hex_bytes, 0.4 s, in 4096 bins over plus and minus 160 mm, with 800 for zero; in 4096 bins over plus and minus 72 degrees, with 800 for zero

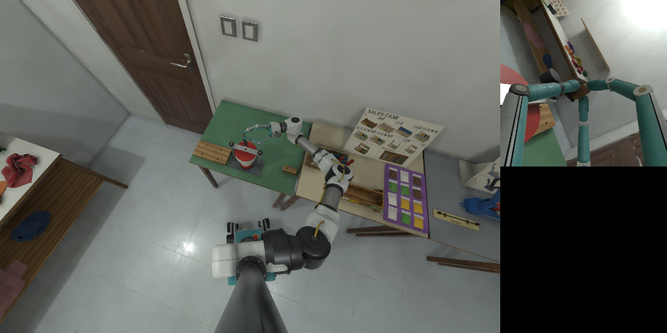R -36 775 521, -98 0 -22, -19 -50 84, 14, tips 0 -13 199, 11 6 198, -12 7 199. Base. Camera 1078, 0 92 39, 100 0 0

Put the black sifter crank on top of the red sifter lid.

7887AD81A7FD7D683FFFF800800800800800800800800800800800800
